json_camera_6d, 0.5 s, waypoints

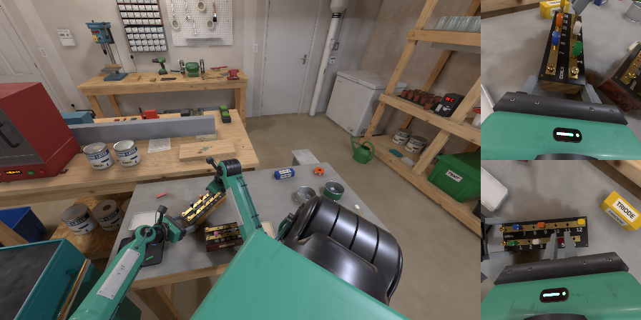R -126 145 846, -41 53 74, 54 -52 67, 14. L -222 264 807, 52 -2 85, 79 37 -48, 75. Camera 726, 0 -80 -61
{"right": {"position": [-0.126, 0.145, 0.846], "rotation": [-0.738, -0.671, 0.073, 0.535, -0.516, 0.669], "gripper": 0.014}, "left": {"position": [-0.222, 0.264, 0.807], "rotation": [0.310, -0.927, -0.208, 0.793, 0.374, -0.481], "gripper": 0.075}}

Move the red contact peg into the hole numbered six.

{"right": {"position": [-0.109, 0.129, 0.860], "rotation": [-0.697, -0.706, 0.123, 0.602, -0.485, 0.634], "gripper": 0.000}, "left": {"position": [-0.221, 0.264, 0.807], "rotation": [0.316, -0.924, -0.214, 0.795, 0.381, -0.473], "gripper": 0.055}}
